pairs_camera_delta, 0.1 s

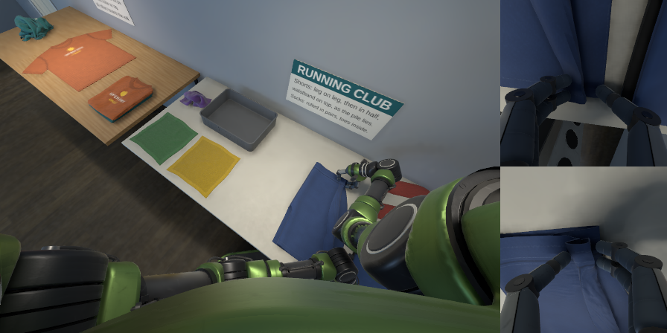R 472 76 973, -7 44 90, 80 56 -21, 32, tips 0 -25 146, 12 24 147, -12 24 147. L 317 436 775, -7 44 90, 80 56 -21, 31, tips 0 25 146, 12 -24 147, -12 -24 146. Base. Camera 1720, 0 -48 -87

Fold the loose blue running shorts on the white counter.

R: position x=+0 y=+0 z=+0 grip=+1 thumb thumb_x=+0 thumb_y=+0 thumb_z=+0 index index_x=+0 index_y=+1 index_z=+0 middle middle_x=+0 middle_y=+0 middle_z=+0 | L: position x=-1 y=+0 z=+0 grip=+1 thumb thumb_x=+0 thumb_y=+0 thumb_z=+0 index index_x=+0 index_y=+0 index_z=+0 middle middle_x=+0 middle_y=+0 middle_z=+0 | base forward=+0 left=+0 turn_left=+0.0
